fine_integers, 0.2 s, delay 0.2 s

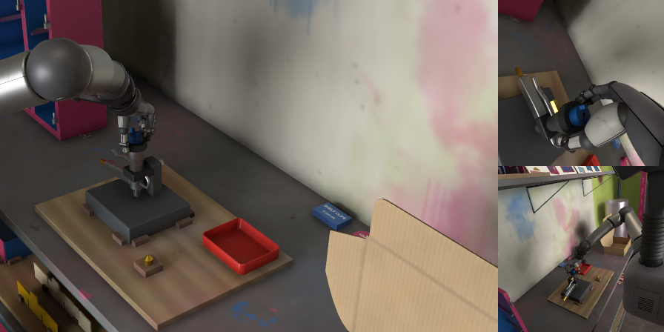R 490 -138 187, -1 0 -100, 92 38 -1, 53, tips 12 6 104, 21 71 105, 5 73 105, -9 36 48. Base. Camera -290 -1358 1003, 57 64 -51, 76 -64 4
48981,-13783,18691,-17429,-26088,87,5327,1235,587,10423,2083,7081,10528,546,7267,10542,-859,3562,4844,0,0,0

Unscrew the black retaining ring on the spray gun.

48976,-13596,18735,-17412,-26078,51,5626,1255,425,10406,1986,7412,10529,546,7366,10541,-858,3396,5492,0,4,1
